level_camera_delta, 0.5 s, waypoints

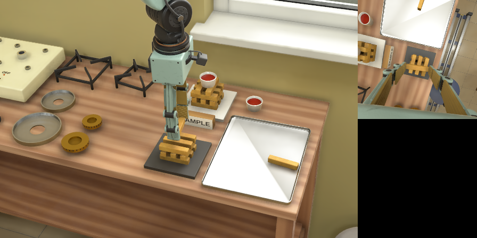R -46 1006 1263, 2 100 0, -25 1 -97, 83. Base. Camera 1131, -3 62 78, 100 4 0

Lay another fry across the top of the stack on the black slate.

R482500501500512503499 B500500500
